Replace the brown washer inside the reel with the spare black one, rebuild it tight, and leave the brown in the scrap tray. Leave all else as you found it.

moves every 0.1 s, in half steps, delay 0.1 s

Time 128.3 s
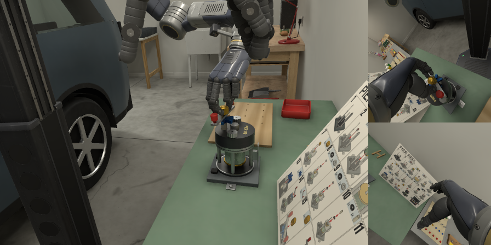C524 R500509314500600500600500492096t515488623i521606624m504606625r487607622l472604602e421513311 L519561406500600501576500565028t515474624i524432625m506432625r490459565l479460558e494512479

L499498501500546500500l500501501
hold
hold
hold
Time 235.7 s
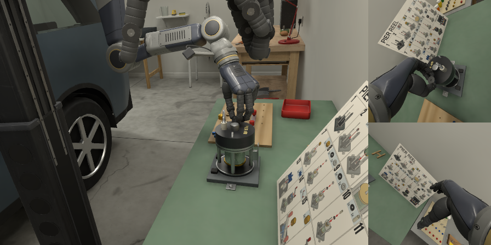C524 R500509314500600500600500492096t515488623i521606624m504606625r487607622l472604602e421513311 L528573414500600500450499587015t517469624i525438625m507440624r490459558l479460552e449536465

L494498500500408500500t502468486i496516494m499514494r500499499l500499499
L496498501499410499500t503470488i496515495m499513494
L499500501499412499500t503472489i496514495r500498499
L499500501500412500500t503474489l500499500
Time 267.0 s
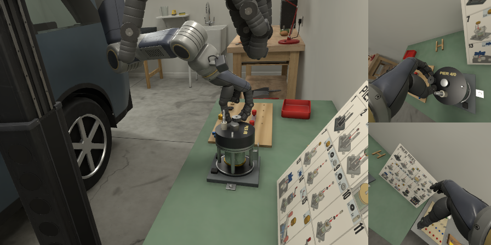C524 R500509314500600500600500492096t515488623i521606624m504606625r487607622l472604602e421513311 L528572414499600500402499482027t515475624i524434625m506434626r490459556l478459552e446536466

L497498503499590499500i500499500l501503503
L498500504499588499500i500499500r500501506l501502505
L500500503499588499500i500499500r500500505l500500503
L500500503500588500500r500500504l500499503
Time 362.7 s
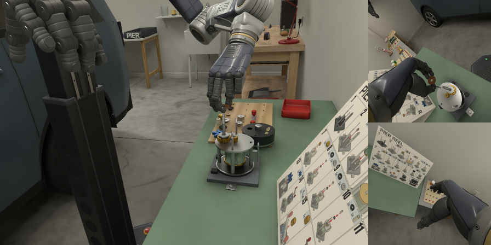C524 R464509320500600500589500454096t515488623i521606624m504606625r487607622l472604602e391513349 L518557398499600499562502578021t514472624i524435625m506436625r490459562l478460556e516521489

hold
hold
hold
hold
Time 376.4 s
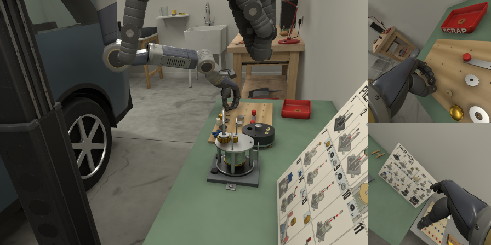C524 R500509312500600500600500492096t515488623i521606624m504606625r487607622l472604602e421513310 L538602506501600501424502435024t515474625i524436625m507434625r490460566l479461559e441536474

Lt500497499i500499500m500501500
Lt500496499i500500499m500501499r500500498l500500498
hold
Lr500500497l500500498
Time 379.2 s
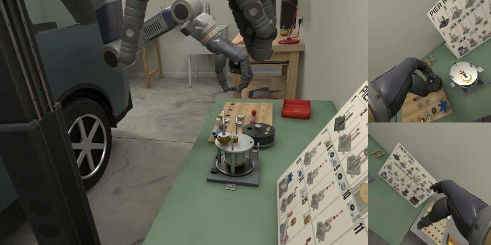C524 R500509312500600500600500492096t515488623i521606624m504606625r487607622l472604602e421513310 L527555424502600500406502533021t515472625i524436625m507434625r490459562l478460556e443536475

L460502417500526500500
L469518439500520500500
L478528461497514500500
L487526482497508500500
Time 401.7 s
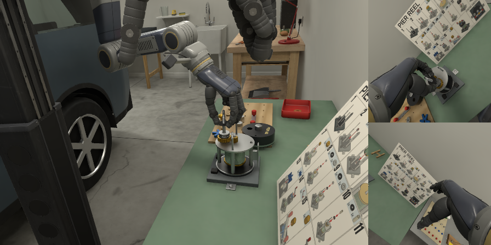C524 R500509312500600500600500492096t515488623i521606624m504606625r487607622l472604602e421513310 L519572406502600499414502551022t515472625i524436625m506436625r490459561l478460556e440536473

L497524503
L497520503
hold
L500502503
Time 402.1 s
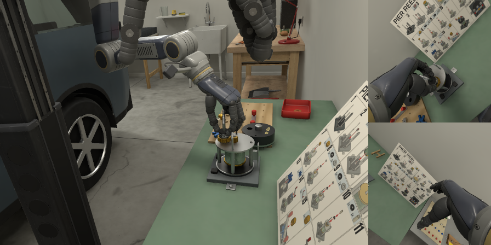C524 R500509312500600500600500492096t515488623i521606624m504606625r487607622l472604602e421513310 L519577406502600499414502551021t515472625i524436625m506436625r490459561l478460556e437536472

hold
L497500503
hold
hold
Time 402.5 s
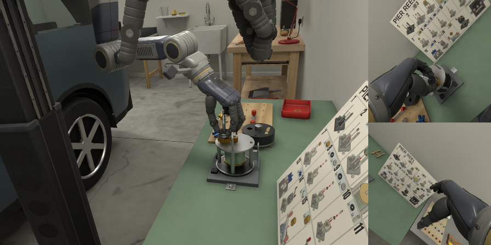C524 R500509312500600500600500492096t515488623i521606624m504606625r487607622l472604602e421513310 L519577406502600499414502551021t515472625i524436625m506436625r490459561l478460556e437536472

Lt500496499m500502500
Lt500499500i500501500m500501500
Lt500501500i500499500m500499500
L499498501t500502500i500498500m500498500
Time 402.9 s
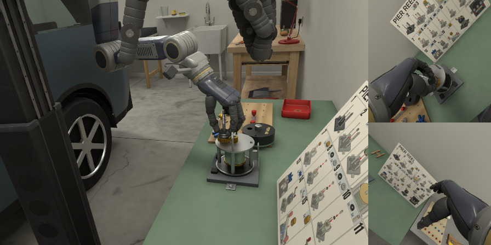C524 R500509312500600500600500492096t515488623i521606624m504606625r487607622l472604602e421513310 L519577406502600499414502551022t515472625i524436626m506435626r490459561l478460556e437536472

L499488501t500504500i500496500m500497500
L499474501t500504500i500496500m500496500
L499456501i500498500m500498500r500500501l500500501
L497442503t500500499m500500499r500500502l500500502
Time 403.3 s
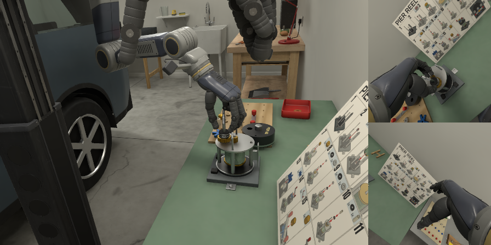C524 R500509312500600500600500492096t515488623i521606624m504606625r487607622l472604602e421513310 L519573406502600499414502551030t515476625i524432626m506431626r490459561l478460556e438536472

L497430503r500501503
L498426507500502500500t500498500r500501503e549496521
L500438535500508500500t500499500r500500502l500500501
L502456571501514501500r500500502
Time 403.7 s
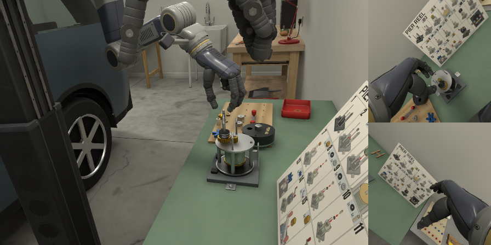C524 R500509312500600500600500492096t515488623i521606624m504606625r487607622l472604602e421513310 L519558407503600499415503553029t515475625i524432625m506432625r490460565l478460558e446536475

L501484594500520503500r500500501
L502508603500522500500l501501501
L503526605500520500500
L502536603501518501500
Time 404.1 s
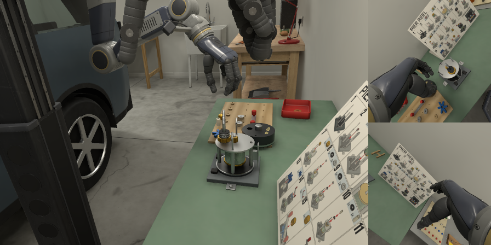C524 R500509312500600500600500492096t515488623i521606624m504606625r487607622l472604602e421513310 L520556427502600498423502564028t515475625i524432625m506432625r490460566l478460559e435536469

L503544602
L504548599503502500500
L502552595503494500500
L501558591503488500500
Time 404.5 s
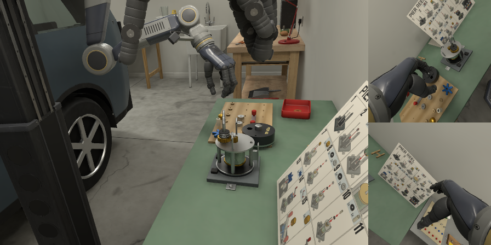C524 R501509312500600500600500492096t515488623i521606624m504606625r487607622l472604602e421513310 L521566449501600499426501568028t515475625i524432625m506432625r490460566l479461559e430536463

L503564587501482501500
L502570579500476500500
L502572565501476499500
L500570548503480500500
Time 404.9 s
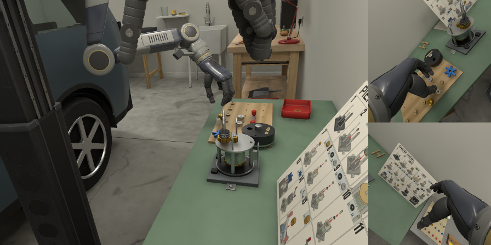C524 R500509312500600500600500492096t515488623i521606624m504606625r487607622l472604602e421513310 L522581466500600499417501556028t515475625i524432625m506432625r490460566l479461559e430535459

L498560531501484501500
L498546515500488500500
L498528507
L499514501
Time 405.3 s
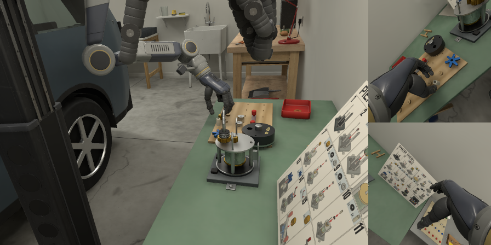C524 R500509312500600500600500492096t515488623i521606624m504606625r487607622l472604602e421513310 L522593472500600500412500547028t515475625i524432625m506432625r490460566l479461559e430535458

L499506501
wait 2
L499498501
Lt500498500i500501500
L499502501t500499500m500501500
L497506503
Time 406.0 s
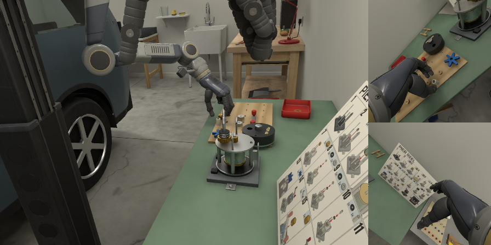C524 R500509312500600500600500492096t515488623i521606624m504606625r487607622l472604602e421513310 L522594472500600500412500547028t515475625i524432625m506432625r490460566l479461559e430535458

L498518504
L498528504
L499528501
L499522501
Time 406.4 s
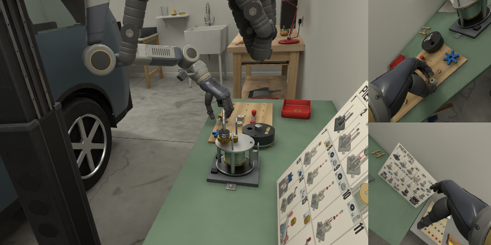C524 R500509312500600500600500492096t515488623i521606624m504606625r487607622l472604602e421513310 L522598472500600500412500547026t515474625i524432625m506433625r490460566l479461559e430535459

hold
L499502501
hold
hold
hold
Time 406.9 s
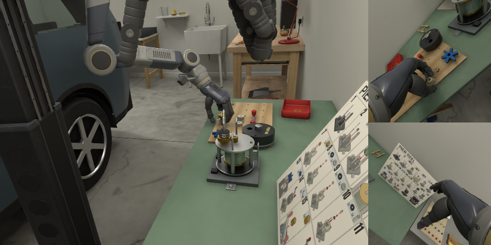C524 R500509312500600500600500492096t515488623i521606624m504606625r487607622l472604602e421513310 L522601472500600500412500547026t515474625i524432625m506433625r490460566l479461559e431535459

Lt500495500i500505500m500503500
Lm500504500
Lt500495500i500506500m500504500
Lt500495500i500506500m500504500
Lt500495500i500506500m500504500
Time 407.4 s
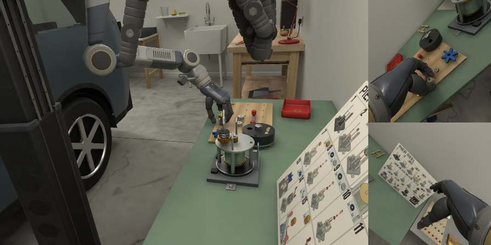C524 R500509312500600500600500492096t515488623i521606624m504606625r487607622l472604602e421513310 L522601472500600500412500547017t515469625i524437626m506436625r490460566l479461559e431535459

Lt500495500i500506500m500504500
Lt500495500i500506500m500504501
Lt500500499i500501499m500505500
Lt500497499i499503499m500501500
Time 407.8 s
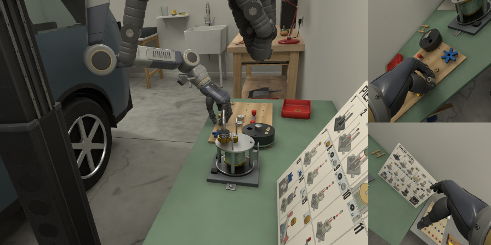C524 R500509312500600500600500492096t515488623i521606624m504606625r487607622l472604602e421513310 L522601472500600500412500547008t515465625i525443626m506441626r490460566l479461559e431535459

Lt500492497i499505498m500502498r500500499
Lt501488497i499506499m500502498r500500497l500500497
Lm500503498l501500497
Lr500500497
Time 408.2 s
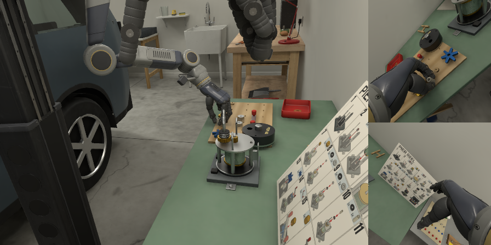C524 R500509312500600500600500492096t515488623i521606624m504606625r487607622l472604602e421513310 L522601472500600500412500547007t514465624i524444626m506441625r490460565l479461559e431535459

Li498505498m500504498r500500497l501499498
Ll500500498
Lr500500497l500500498
Lr500500497l500500498
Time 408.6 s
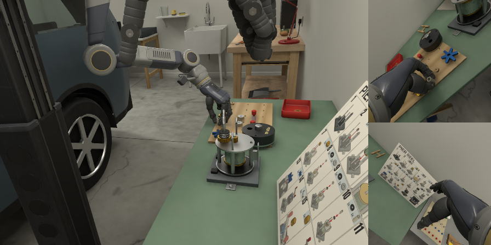C524 R500509312500600500600500492096t515488623i521606624m504606625r487607622l472604602e421513310 L522601472500600500412500547006t514464625i524444626m507441625r490460561l479460555e431535459

L497498503
L497488503r500499498l500499498
L497474500500502500500
L498450491500510500500
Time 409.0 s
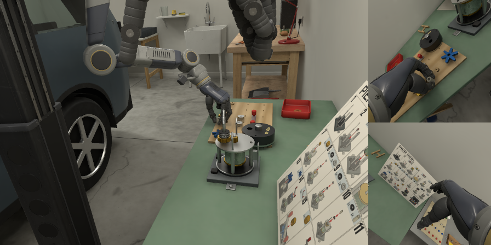C524 R500509312500600500600500492096t515488623i521606624m504606625r487607622l472604602e421513310 L522600472500600500412500547007t514464625i524444626m507441625r490460559l479460553e430535459

L497426479500520500500t502491497r499499499l500499499e503500497
L498414459500528500500
L496412442500532500500t502490497i499506498m499505498r500499499
L495416426500534500500t502489497i499507498r500499499
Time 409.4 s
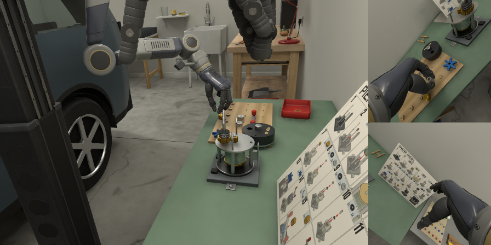C524 R500509312500600500600500492096t515488623i521606624m504606625r487607622l472604602e421513310 L522586467500600500419500558007t515464624i524444626m507441625r490459557l478459552e430535459

L495424420499532501500t502488496i499507497
L493430415499526501500i498507497m500505498r500499499
L495436411499518501500t502490497i498506498
L495442405499510499500t502491497i498505498m500504498
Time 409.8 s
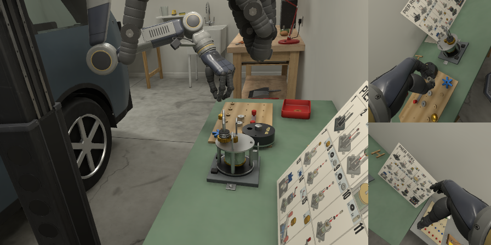C524 R500509312500600500600500492096t515488623i521606624m504606625r487607622l472604602e421513310 L521568450500600501434500575006t515464624i524445626m506441625r490458557l478459551e432536465

L493446403
L492452399499496501500t502492498
L494460398499490501500m500504499
L494474401499486499500
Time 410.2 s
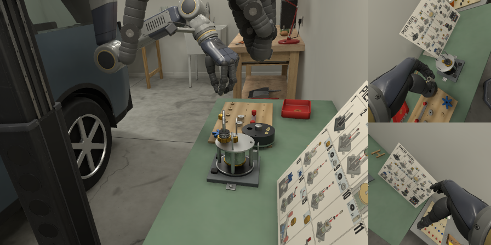C524 R500509312500600500600500492096t515488623i521606624m504606625r487607622l472604602e421513310 L520557428500600501437499578006t515464624i524444626m506442625r490457556l478459551e439536472

L495488408499486499500t501490497e564492526
L495508432497490500500t501489497i499506498m500504498e546492515
L496524460497494500500
L497524484t502490497
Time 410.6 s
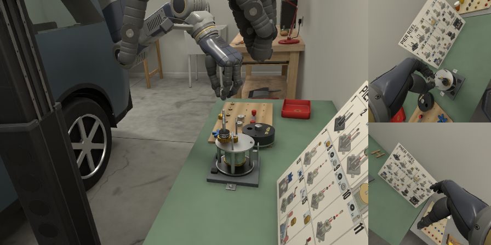C524 R500509312500600500600500492096t515488623i521606624m504606625r487607622l472604602e421513310 L519554408500600501431499572006t515464625i524444626m506442625r490457556l478459551e452535478

L496514498t502491497
hold
hold
hold
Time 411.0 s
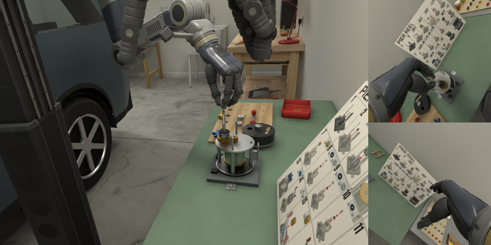C524 R500509312500600500600500492096t515488623i521606624m504606625r487607622l472604602e421513310 L518558406500600500430500571006t515464624i524444626m506442625r490457556l478459551e450535477

L500510503
L499520501
L497528503
L497530503
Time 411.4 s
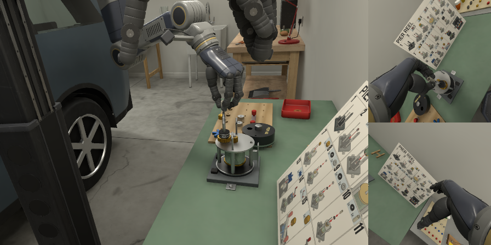C524 R500509312500600500600500492096t515488623i521606624m504606625r487607622l472604602e421513310 L519560406500600500430500571006t515464624i524444626m506442625r490457556l478459551e449535477

L498532504
L500532503
L500532503
L500532503
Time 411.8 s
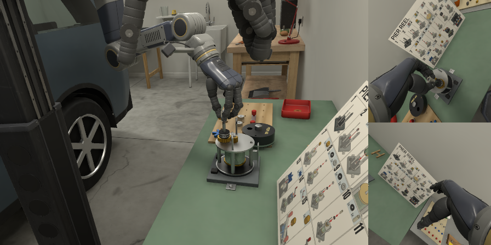C524 R500509312500600500600500492096t515488623i521606624m504606625r487607622l472604602e421513310 L519567406500600500430500571006t515464624i524444626m506442625r490457556l478459551e445536475

L500526503
L498520504
L497512503
hold
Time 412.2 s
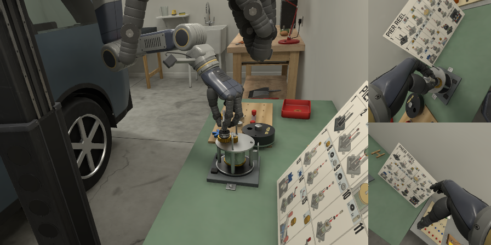C524 R500509312500600500600500492096t515488623i521606624m504606625r487607622l472604602e421513310 L519573406500600500430500571006t516464624i524444626m506442625r490457556l478459551e442536474

hold
Lt500491498i499505499m500503499
Lt500493498i499504499m500502499
L499498501500498500500t500498500i500501500m500501500
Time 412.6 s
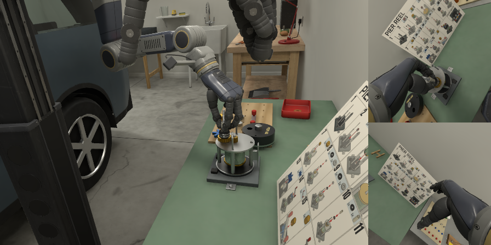C524 R500509312500600500600500492096t515488623i521606624m504606625r487607622l472604602e421513310 L519574406500600500430500571006t515464625i524444626m506442625r490457556l478459551e442536474

Lt501501500i500499500m500499500
Lt501502500i500498500m500498500
L498498504t501503499i500496499m500497499
L498490504t500504500i500495500m500496500
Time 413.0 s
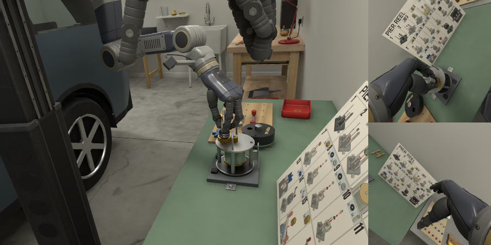C524 R500509312500600500600500492096t515488623i521606624m504606625r487607622l472604602e421513310 L519574406500600500429500571010t515466625i525443626m506441625r490457556l478459551e442536474

L499480501t500508499i500489499m500491500r500501502l500501502
L499466501t499507500i499491500m500494501r500502506l501502506
L497452503r500501504
L497442503m500499500l500501502
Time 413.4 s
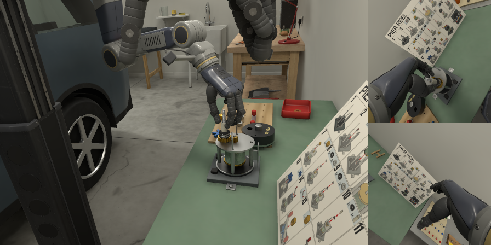C524 R500509312500600500600500492096t515488623i521606624m504606625r487607622l472604602e421513310 L519570406500600500429500571025t515473624i524434625m506433625r490459559l478460554e444536475

L503438506500502500500r500500502l500500502
L524452530500510500500
L547474555500518500500
L559504571500524500500r500500502l500500502e541488536
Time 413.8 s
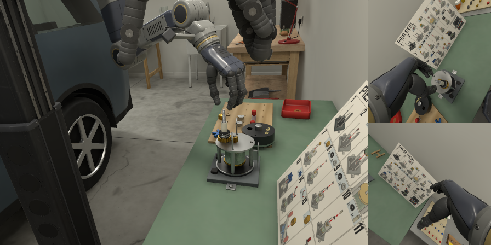C524 R500509312500600500600500492096t515488623i521606624m504606625r487607622l472604602e421513310 L522557410501600500433500574029t515475624i524432625m506432625r490459563l479461558e453535479

L564528577499526501500e538486539
L563544575499526501500r500500502
L560552570500528500500
L558560567501528499500r500501501
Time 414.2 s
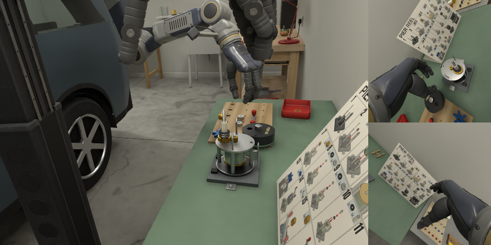C524 R500509312500600500600500492096t515488623i521606624m504606625r487607622l472604602e421513310 L535563424500600500446500584029t515475624i524432625m506432625r490459564l478461559e459532485

L552566561499526499500r500501501
L541568552499524499500
L531568540501520499500
L520558525501516499500
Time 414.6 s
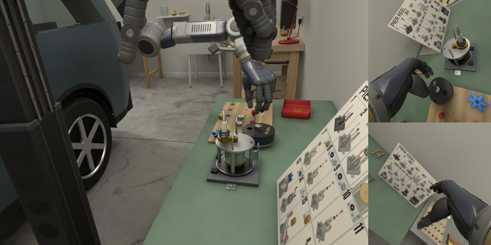C524 R500509312500600500600500492096t515488623i521606624m504606625r487607622l472604602e421513310 L546577437500600500464500593029t515475624i524432625m506432625r490460566l478461560e468528490

L509546513500512500500
L500530506
L497514503
L497504500
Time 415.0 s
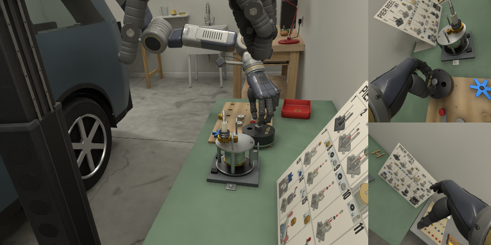C524 R500509312500600500600500492096t515488623i521606624m504606625r487607622l472604602e421513310 L550587440499600500472500596029t515475624i524432625m506432625r490460566l478461560e473525489

L499500501
hold
hold
L499502501500502500500
L500506500499504499500
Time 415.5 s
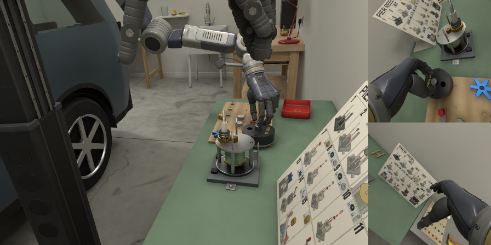C524 R500509312500600500600500492096t515488623i521606624m504606625r487607622l472604602e421513310 L550588440500600500472500596029t515475624i524432625m506432625r490460566l478461560e473525489

L499512501
L497516503
L499516501
L499512501
